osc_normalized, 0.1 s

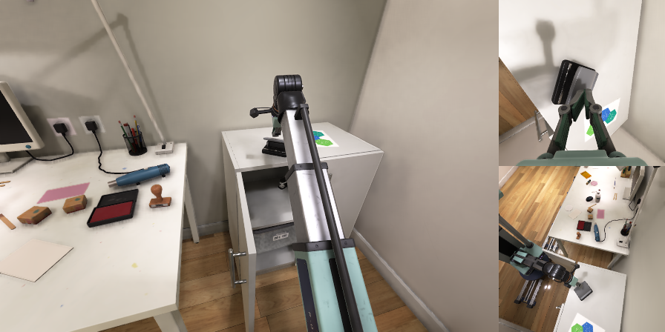R 762 93 441, 54 4 -84, 84 7 54, 8. Base. Head 2 31. Camera 45 173 721, 86 3 -52, 3 -100 0

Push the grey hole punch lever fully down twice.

[0.000, 0.000, 0.000, 0.000, 0.000, 0.000, 0.97, 0.000, 0.000, 0.000, 0.000, 0.000]
